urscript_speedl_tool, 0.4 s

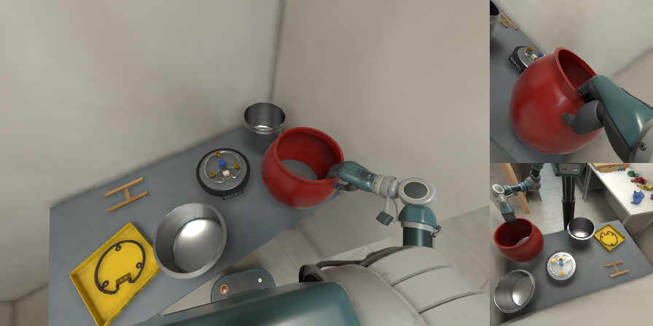R 302 567 299, -23 93 29, -69 -37 62, 7, tips 17 33 123, 16 59 123, 3 51 124, -13 55 121, -28 67 109. Base. Head -12 56. Camera 817, 0 83 56, 100 0 0

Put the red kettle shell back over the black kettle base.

speedl(in_tool([0.065, 0.117, -0.083, -0.01, 0.03, -0.09]), a=5)
rq_move(255)
set_thumb([-0.003, 0.000, 0.002])
set_index([0.002, 0.004, 0.002])
set_middle([0.000, 0.000, 0.000])
set_ring([0.001, -0.004, -0.002])
set_little([-0.001, -0.002, 0.000])
set_base([0.000, 0.000, 0.000])
set_head([0.00, 0.00])
